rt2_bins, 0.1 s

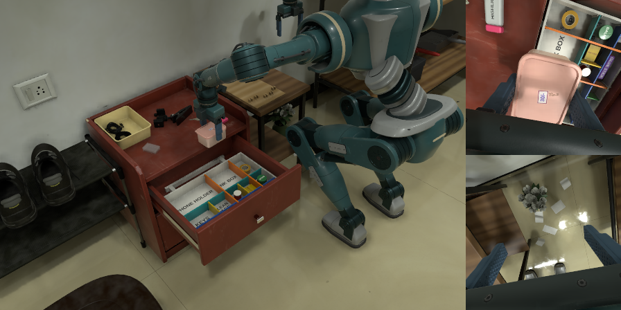R 604 -130 598, -1 0 -100, -1 -100 0, 110. L 243 523 526, 1 0 -100, -99 -15 -1, 68. Base. Camera -805 1071 1386, 66 -40 -64, -56 -83 -7

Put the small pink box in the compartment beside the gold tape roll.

0 128 128 128 128 128 128 0 122 125 109 127 128 126 118 128 128 128
